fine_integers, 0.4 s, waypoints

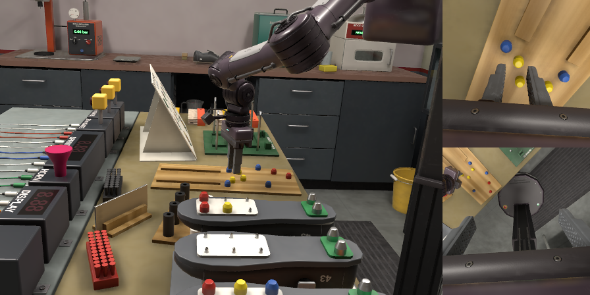R 377 23 589, 0 0 -100, 0 -100 0, 110. L 371 320 56, 0 0 -100, 83 -56 0, 27. Base. Camera -239 1269 487, 54 -78 -32, -81 -58 5
37673,2255,58923,31413,-6,17,11000,37058,32015,5578,27753,14708,-14,2740,0,0,0

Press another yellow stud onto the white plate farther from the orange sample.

37658,2272,58921,31423,-7,-2,11000,37209,31773,5120,27718,14699,4,2740,35,16,-5
